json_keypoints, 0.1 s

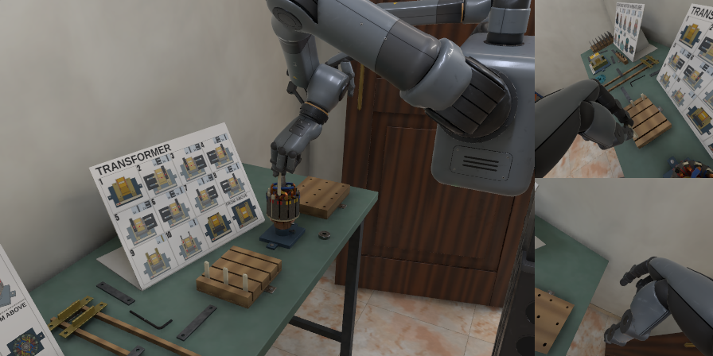R 499 -389 316, 0 0 -100, 99 -15 0, 50, tips 16 1 124, 28 91 126, 6 44 75, -13 40 66. L 455 98 247, 24 -8 -97, -14 -99 5, 0, tips 16 -36 124, 24 -51 125, 6 -45 64, -14 -42 56. Base. Camera 16 1016 704, 41 -81 -42, -89 -46 0
{"right": {"points": [499.2, -389.3, 436.4, 464.3, -383.9, 316.5, 533.7, -394.6, 316.4], "thumb": [16.2, 0.9, 123.9], "index": [27.6, 91.3, 125.7], "middle": [5.6, 44.0, 74.8], "ring": [-13.1, 40.4, 66.4]}, "left": {"points": [425.9, 107.5, 363.1, 453.3, 87.7, 247.5, 456.1, 107.5, 246.5], "thumb": [15.9, -36.3, 123.5], "index": [23.8, -50.7, 125.0], "middle": [5.6, -45.3, 63.6], "ring": [-13.5, -42.4, 56.3]}, "base": [0.0, 0.0, 0.000]}

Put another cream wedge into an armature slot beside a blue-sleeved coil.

{"right": {"points": [499.0, -389.2, 436.5, 464.2, -383.7, 316.6, 533.4, -394.4, 316.5], "thumb": [16.3, 1.3, 123.9], "index": [27.5, 91.5, 125.6], "middle": [5.6, 44.1, 74.8], "ring": [-13.2, 40.1, 66.2]}, "left": {"points": [430.9, 68.8, 362.8, 452.7, 42.0, 247.5, 460.2, 60.5, 246.3], "thumb": [17.4, -44.3, 120.9], "index": [23.0, -42.0, 121.2], "middle": [5.6, -45.4, 63.6], "ring": [-13.3, -41.6, 56.8]}}
